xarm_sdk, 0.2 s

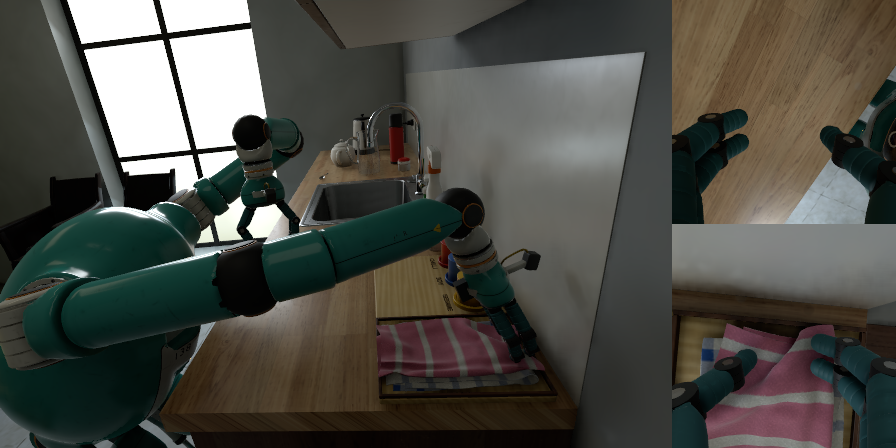R 771 -147 46, 36 -3 -93, 13 -99 8, 45, tips 0 -31 146, 12 30 147, -12 30 147. L 346 66 144, 3 -10 -99, -90 -43 1, 60, tips 0 39 145, 12 -38 147, -12 -38 147. Base. Camera 570 -633 456, -11 92 -37, 99 7 -11
right.set_servo_cartesian([770.7, -146.8, 45.5, 174.9, -20.6, 9.5])
right.set_gripper_position(300)
right.move_thumb(0.0, -31.3, 145.6)
right.move_index(11.5, 30.3, 146.7)
right.move_middle(-11.5, 30.3, 146.5)
left.set_servo_cartesian([345.9, 65.6, 144.0, 179.4, -5.8, -64.4])
left.set_gripper_position(404)
left.move_thumb(0.0, 39.2, 145.3)
left.move_index(11.5, -38.0, 146.9)
left.move_middle(-11.5, -37.7, 146.9)
base.move(0.0, 0.0, 0.0)

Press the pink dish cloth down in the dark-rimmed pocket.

right.set_servo_cartesian([770.7, -146.8, 40.6, 174.9, -20.7, 9.6])
right.set_gripper_position(301)
right.move_thumb(0.0, -31.1, 145.5)
right.move_index(11.5, 30.4, 146.6)
right.move_middle(-11.5, 30.4, 146.5)
left.set_servo_cartesian([345.6, 65.6, 143.7, 179.4, -5.8, -64.4])
left.set_gripper_position(408)
left.move_thumb(0.0, 39.4, 145.3)
left.move_index(11.5, -38.4, 146.9)
left.move_middle(-11.5, -37.8, 146.9)
